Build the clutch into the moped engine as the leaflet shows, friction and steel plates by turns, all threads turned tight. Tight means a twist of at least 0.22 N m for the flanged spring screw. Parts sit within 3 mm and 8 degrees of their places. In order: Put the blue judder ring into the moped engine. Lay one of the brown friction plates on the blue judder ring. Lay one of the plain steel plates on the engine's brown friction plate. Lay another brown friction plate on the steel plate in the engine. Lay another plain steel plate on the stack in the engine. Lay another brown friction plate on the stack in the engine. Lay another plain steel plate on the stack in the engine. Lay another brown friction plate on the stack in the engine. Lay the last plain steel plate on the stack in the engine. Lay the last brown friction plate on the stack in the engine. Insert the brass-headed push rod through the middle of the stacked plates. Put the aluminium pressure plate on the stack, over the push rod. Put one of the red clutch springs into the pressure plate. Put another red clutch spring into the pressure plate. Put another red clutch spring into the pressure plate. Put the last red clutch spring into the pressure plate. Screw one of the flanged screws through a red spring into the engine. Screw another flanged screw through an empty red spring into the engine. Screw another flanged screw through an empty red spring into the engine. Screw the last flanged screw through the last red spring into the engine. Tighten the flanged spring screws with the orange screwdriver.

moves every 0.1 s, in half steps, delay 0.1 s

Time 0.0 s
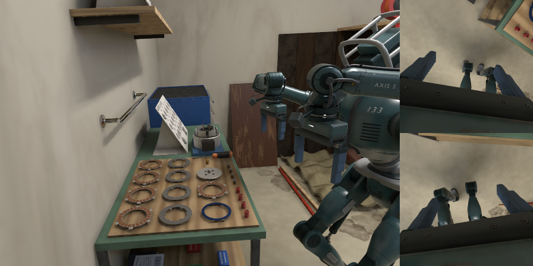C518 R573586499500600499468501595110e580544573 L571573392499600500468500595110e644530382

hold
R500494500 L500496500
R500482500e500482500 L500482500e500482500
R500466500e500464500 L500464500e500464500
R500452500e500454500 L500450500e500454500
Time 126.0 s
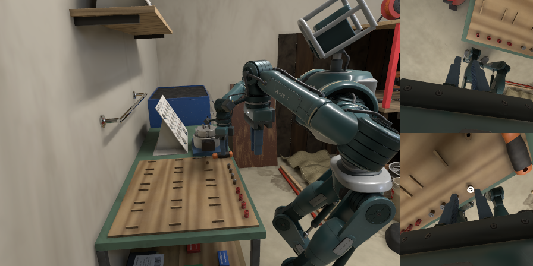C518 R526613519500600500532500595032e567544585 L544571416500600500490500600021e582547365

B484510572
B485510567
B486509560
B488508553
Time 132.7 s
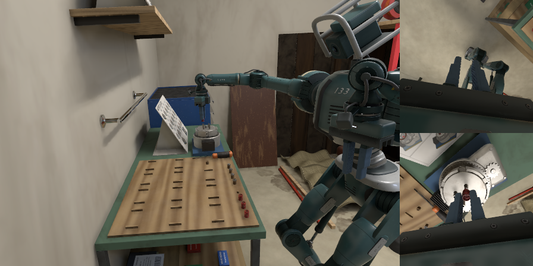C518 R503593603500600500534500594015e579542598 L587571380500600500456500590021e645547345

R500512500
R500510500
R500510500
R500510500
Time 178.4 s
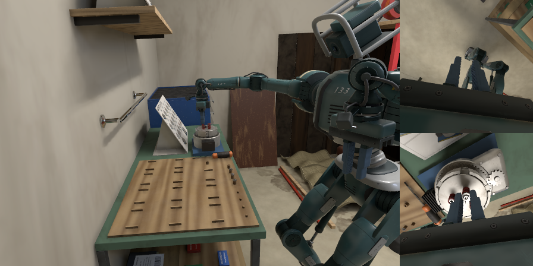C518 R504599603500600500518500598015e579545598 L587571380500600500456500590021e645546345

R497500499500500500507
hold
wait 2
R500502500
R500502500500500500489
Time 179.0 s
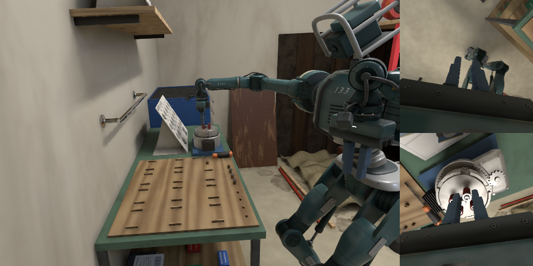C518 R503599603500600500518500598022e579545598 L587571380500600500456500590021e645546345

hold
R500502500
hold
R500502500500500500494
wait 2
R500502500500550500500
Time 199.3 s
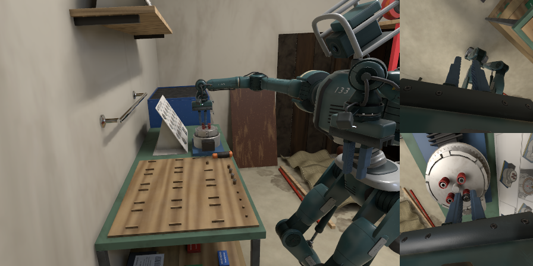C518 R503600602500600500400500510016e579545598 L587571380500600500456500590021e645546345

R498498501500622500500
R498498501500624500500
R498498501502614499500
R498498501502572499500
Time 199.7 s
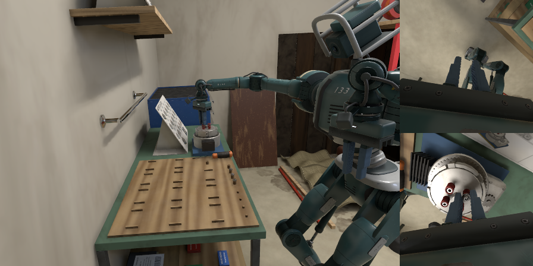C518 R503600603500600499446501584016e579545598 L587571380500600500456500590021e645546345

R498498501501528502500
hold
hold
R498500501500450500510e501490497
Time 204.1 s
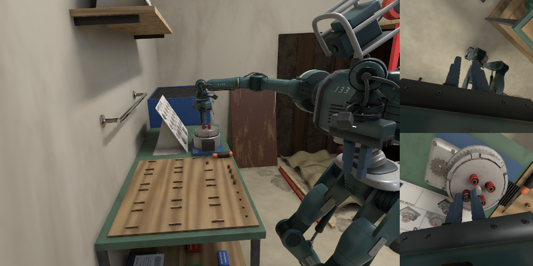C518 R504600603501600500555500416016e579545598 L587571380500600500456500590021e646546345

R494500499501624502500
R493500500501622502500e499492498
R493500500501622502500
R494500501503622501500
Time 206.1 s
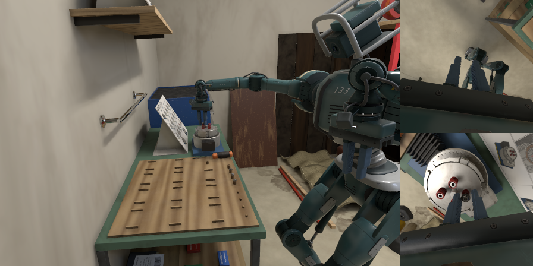C518 R503601603500600500405500532021e578545598 L587571380500600500456500590021e645546345

R501500502500482500490
R500500500500544500500e497492499
R497500499500592500500
R497500499500616500500
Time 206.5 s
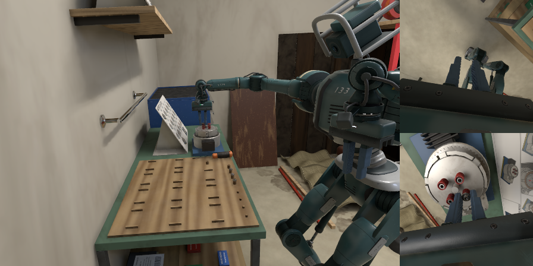C518 R504601603500600500401500515016e579545598 L587571380500600500456500590021e645546345

R497500499502622499500
R497500499502622499493
R497500499500614500500
R497500499500574500500
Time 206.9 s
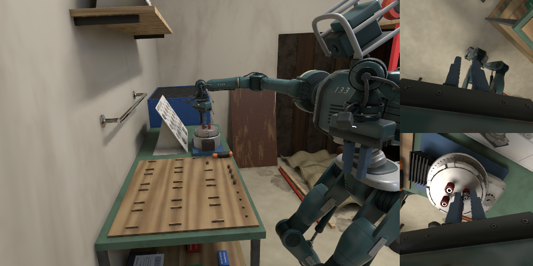C518 R504601603500600500446500584016e579545598 L587571380500600500456500590021e645546345

R498500501500530500500
hold
hold
R500500500500500500504
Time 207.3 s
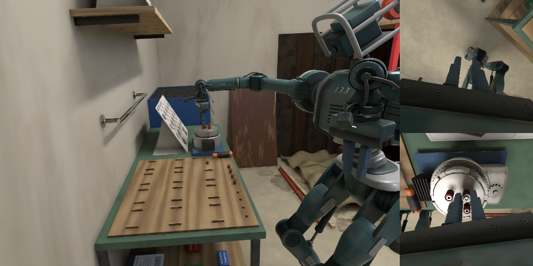C518 R503601603500600500475500597016e578545598 L587571380500600500456500590021e645546345

hold
R500500500500500500510
R500500500500500500505
hold
hold
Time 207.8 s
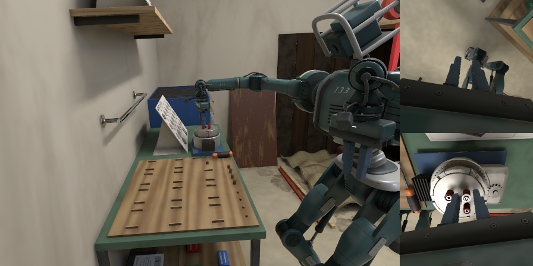C518 R503601603500600500475500597024e579545598 L587571380500600500456500590021e645546345

R501488494500496500500
R504466488500488500500
R508462474500462500511
R513476457500424500500e511490507
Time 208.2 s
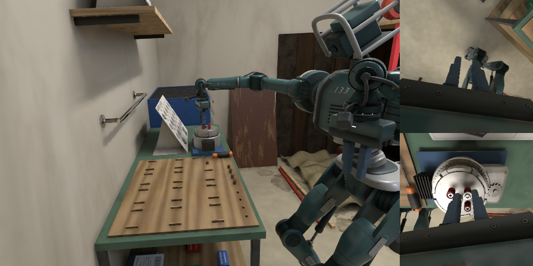C518 R504598602500600500472500596021e579544598 L587571380500600500456500590021e645546345

R516494446498400501500e515492509
R517500445498392501500
R517500445498392501500
R517500445500392500500
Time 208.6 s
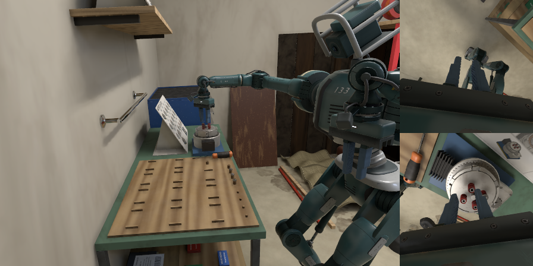C518 R507595590500600500414500550032e582543600 L587571380500600500456500590021e645546345

R517502445500392500500
R517506445500392500500
R517508445497392499500
R517508445497392499500e499494498
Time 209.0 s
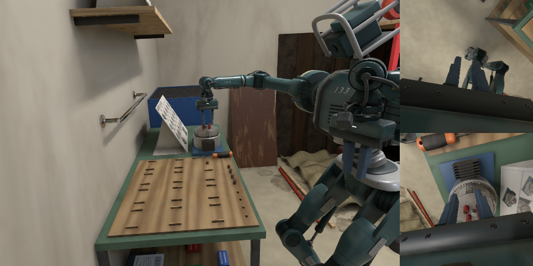C518 R510595579500600500401500483032e583544601 L587571380500600500456500590021e645546345

R519510446498392501500
R517510447500392500500
R516514446500392500500
R516514446498392501500
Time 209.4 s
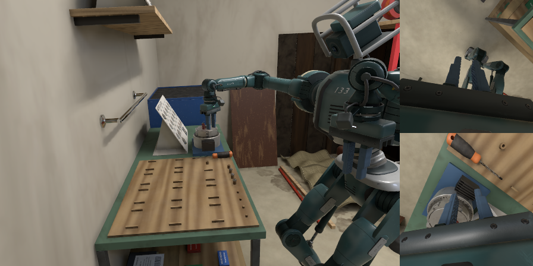C518 R514597568500600500444500417032e582543600 L587571380500600500456500590021e645546345

R517516447498392501500
R517518447499392498500
R517520447499392498500e483498487
R517520447498392501500
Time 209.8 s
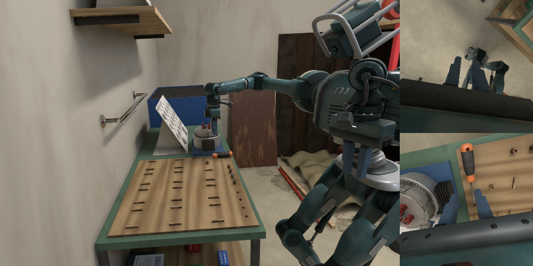C518 R518601554500600500530500405032e579544598 L587571380500600500456500590021e645546345

R517518447498392501500
R515520448500392500500
R515520448499392498500
R515518448497392499500e481502484
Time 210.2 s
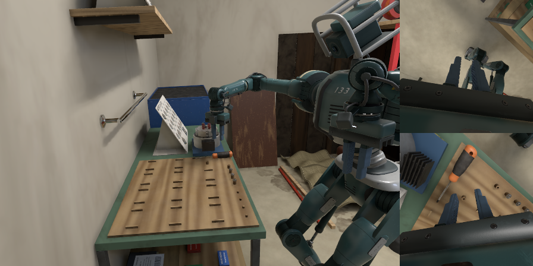C518 R521605545500600500584500446032e576545596 L587571380500600500456500590021e645546345

R517518447498392501500e480502482
R517520447498392501500e478502480
R518522449500392500500e477504479
R515520448500392500500e476502477
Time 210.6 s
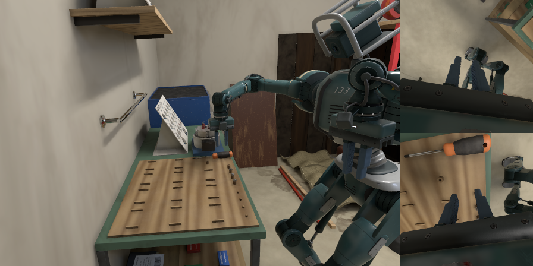C518 R524609533500600500597500523032e572546592 L587571380500600500456500590021e645546345

R517520447499392498500
R517520447499392498500
R515520448498392501500
R515518448498392501500
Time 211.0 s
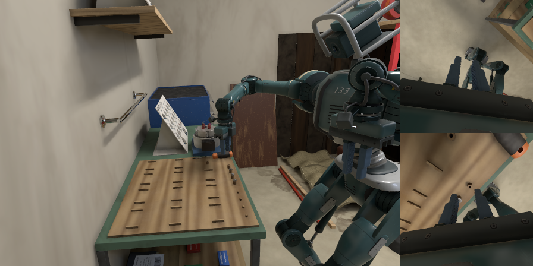C518 R528614522500600500551500586032e566547586 L587571380500600500456500590021e645546345

R516522453500416500500
R514530461499458498500
R509528476
R503514489e493496493
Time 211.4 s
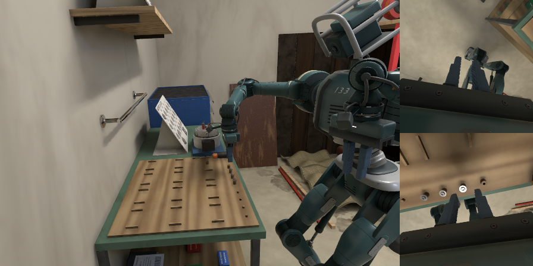C518 R531620511501600500495500600032e561550579 L587571380500600500456500590021e645546345

Re498494497
hold
hold
R500520500
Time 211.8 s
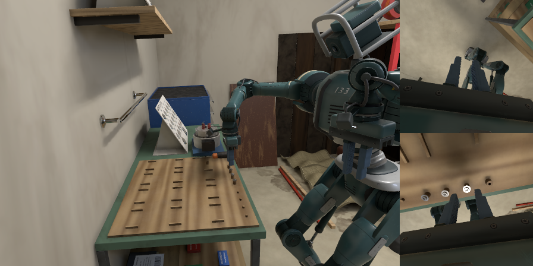C518 R532621511500600500495500600032e560550579 L587571380500600500456500590021e645547345

R500540500
R501544502
R498530501
R500516500
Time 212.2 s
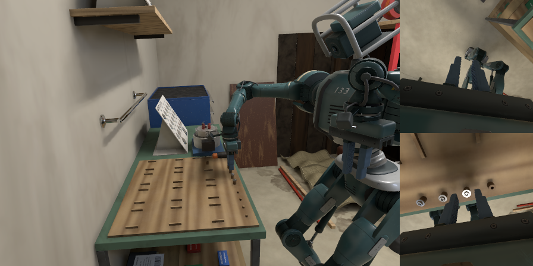C518 R532628511500600500495500600032e560553578 L587571380500600500456500590021e645547345

hold
hold
R500500500
R500500500501500502478
hold
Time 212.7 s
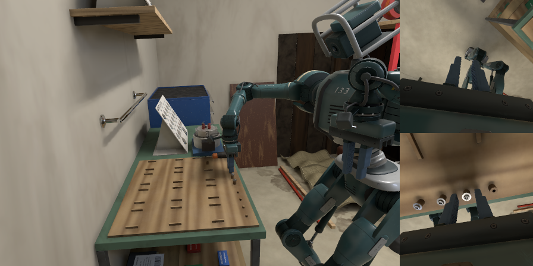C518 R532629511500600500495500600032e560554578 L587571380500600500456500590021e645547345

hold
hold
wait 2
R500498500
R500486500
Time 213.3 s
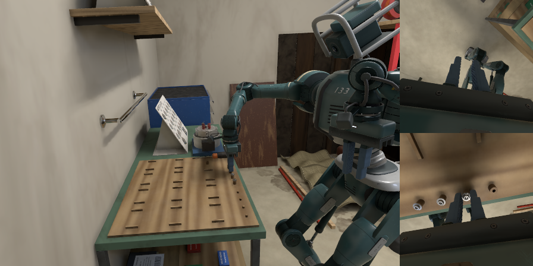C518 R532629511500600500495500600016e560554578 L587571380500600500456500590021e645547345

R498470501
R498452504
R498440508
R492426529500502500500
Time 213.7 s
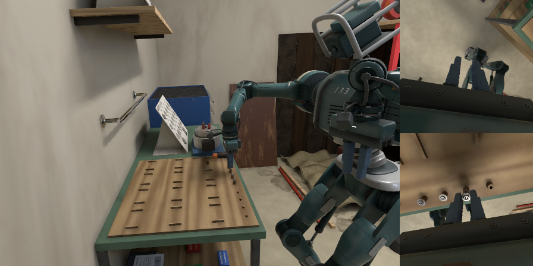C518 R531623511500600500495500600016e560551579 L587571380500600500456500590021e645547345

R482416551500506500500
R473420578499508498500
R467432598501508497500e545476550
R464442609502510499500e548480548
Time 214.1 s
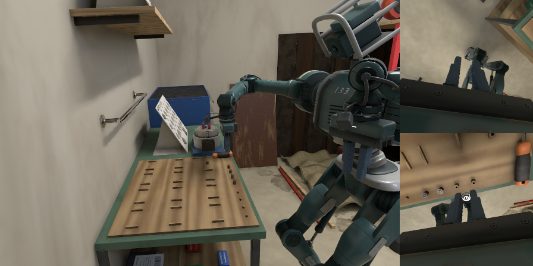C518 R527605524500600499500501600016e569544589 L587571380500600500456500590021e645546345

R461446611501510502500e547482542
R460456614500510500500
R459462617502510499500
R459476620502510499500
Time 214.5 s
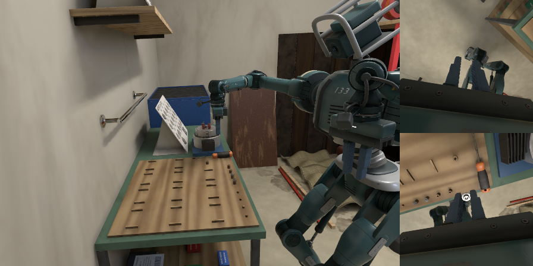C518 R520595545500600499506501600016e576542596 L587571380500600500456500590021e645547345

R457486621501510502500
R456496623501510502500
R457502621503510501500
R461502611502508499500
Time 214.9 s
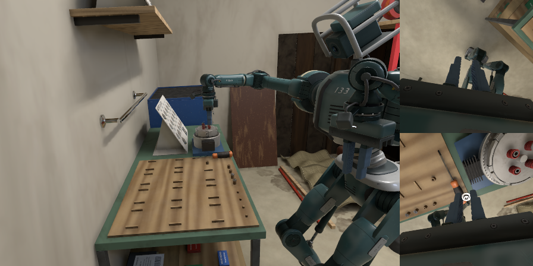C518 R510591574500600499514501599016e581543599 L587571380500600500456500590021e645547345

R466502596
R473510571501502502500e488496491
R482516547
R490512522
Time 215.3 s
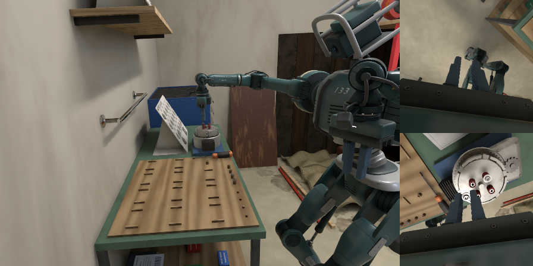C518 R504592593500600499517501598016e579543598 L587571380500600500456500590021e645546345

hold
hold
hold
hold
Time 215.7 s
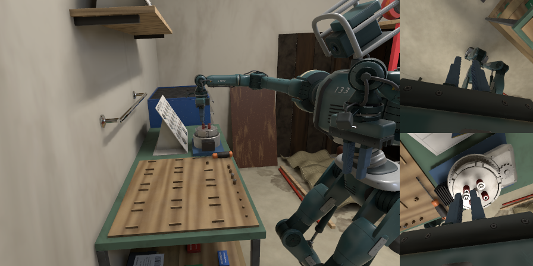C518 R503593595500600500517500598016e578543598 L587571380500600500456500590021e645546345

R502500499
R506500499
R506504499
R502508499
R500510500
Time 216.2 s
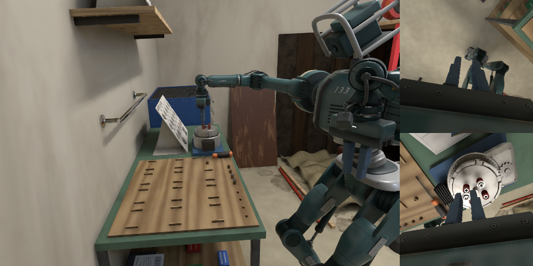C518 R504594594500600500517500598016e579543598 L587571380500600500456500590021e645546345

R500510500
R500510500
R500510500
R500508500
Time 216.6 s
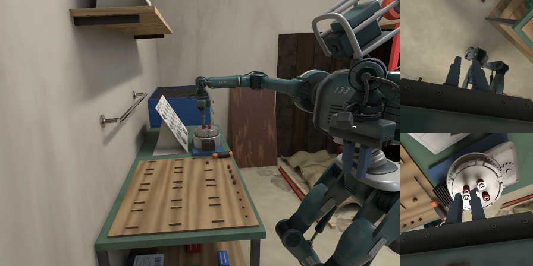C518 R504596594500600500517500598016e579544598 L587571380500600500456500590021e645546345

R500508500
R500510500
R500510500
R500510500
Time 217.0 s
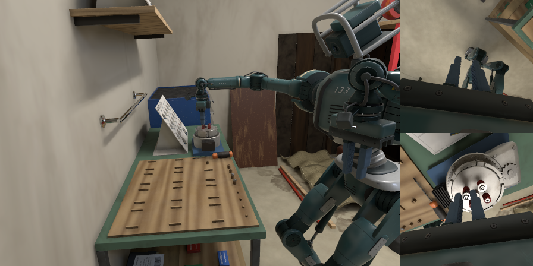C518 R504598595500600500517500598016e579545598 L587571380500600500456500590021e645546345

R500510500
hold
R500500500
hold
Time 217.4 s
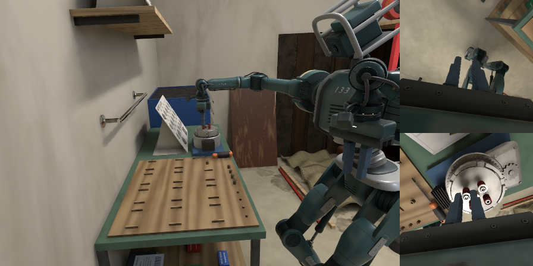C518 R504599595500600500517500598016e579545598 L587571380500600500456500590021e645546345

hold
hold
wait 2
R500500500500550500500
R499500498500598500500
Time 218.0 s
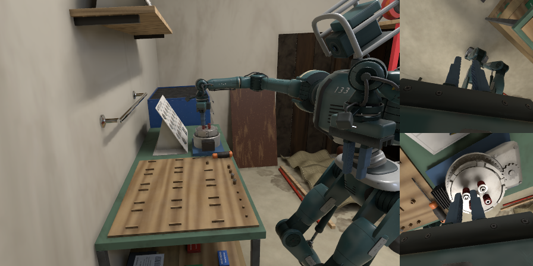C518 R504599595500600500530500595016e579545599 L587571380500600500456500590021e645546345

R499500498502618499500
R499500498502620499500
R499500498500622500500
R499500498500622500500
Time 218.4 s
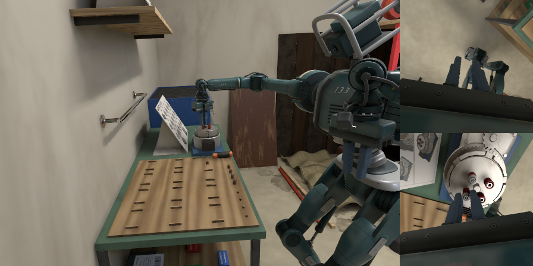C518 R504599595500600500593500537016e579545599 L587571380500600500456500590021e645546345

R499500498500622500500e497496499
R497500499500622500500
R497500499500620500500
R497500499502620499500
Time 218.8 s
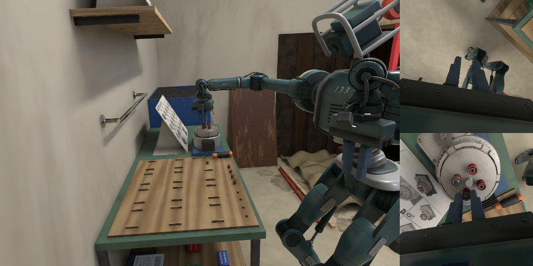C518 R504599595500600500592500461016e579545598 L587571380500600500456500590021e645546345

R497500499502622499500e501492497
R497500499501622502500
R497500499501622502500
R497500499500622500500
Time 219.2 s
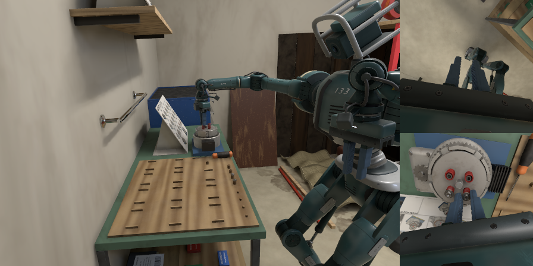C518 R504599595500600500516500401016e579544598 L587571380500600500456500590021e645547345

R497500499500620500500
R497498499503620501500
R497498499503622501500
R497498499500622500500
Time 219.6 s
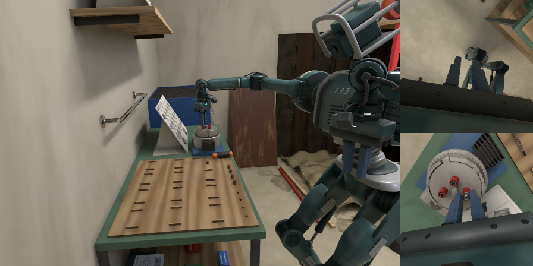C518 R504599595500600500434500425016e579545598 L587571380500600500456500590021e645547345

R497498499500622500500e502492499
R498498501502622499500
R498498501503622501500
R498498501503622501500
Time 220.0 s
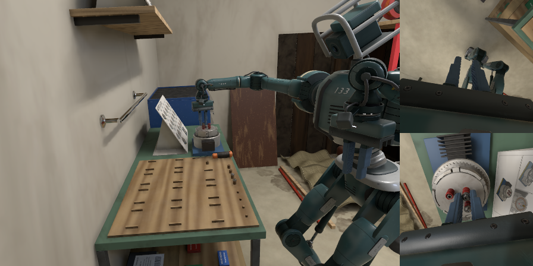C518 R504599595500600500400500505016e579544598 L587571380500600500456500590021e645547345

R498498501500622500500
R498498501500620500500
R498498501500620500500
R498498501500614500500
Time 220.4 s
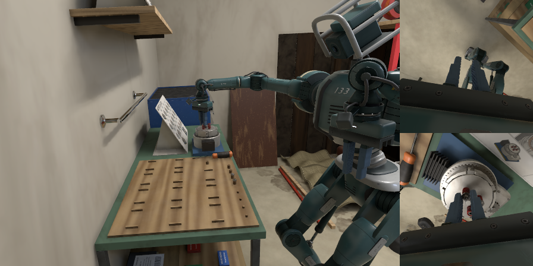C518 R504599595500600500432500573016e579544598 L587571380500600500456500590021e645547345

R500498500500574500500
hold
hold
hold
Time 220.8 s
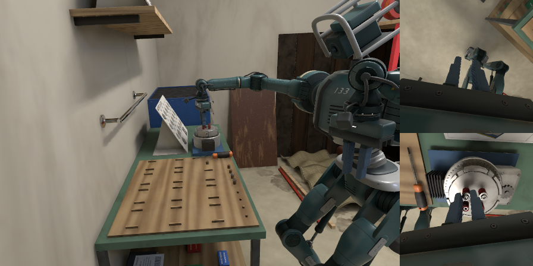C518 R504599595500600500469500595016e579545598 L587571380500600500456500590021e645547345

R498500501500452500510e499494498
R497500499501400502506
R499502498500378500500
R501502502500378500500
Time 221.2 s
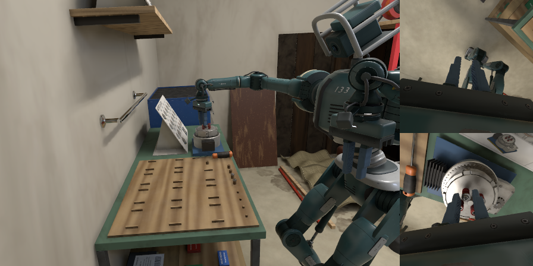C518 R503599594500600500430500571022e579544598 L587571380500600500456500590021e645546345

R501500502498378501500
R501500502498378501500
R500500500500378500500e502496499
R499500498500378500500
